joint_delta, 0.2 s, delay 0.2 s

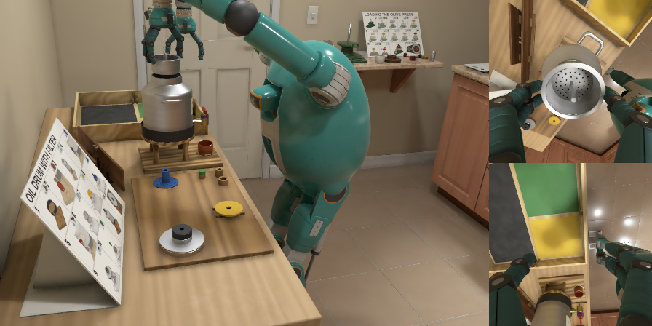R joints 110 98 -72 111 116 -105 -136, 363 -360 274, 0 -1 -100, -100 6 0, 108, tips 0 -63 145, 12 62 147, -12 62 146. L joints 133 31 -85 55 -58 105 -96, 485 -7 352, 0 1 -100, -88 -47 0, 89, tips 0 58 145, 12 -48 146, -12 -48 147. Torso joints 473. Base. Camera 674 1483 683, -27 -87 -42, -96 28 4

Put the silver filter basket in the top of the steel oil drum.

R500500500500500500500501t500500500i500501500m500501500 L490506501511504498502485t500493501i500507500m500506500
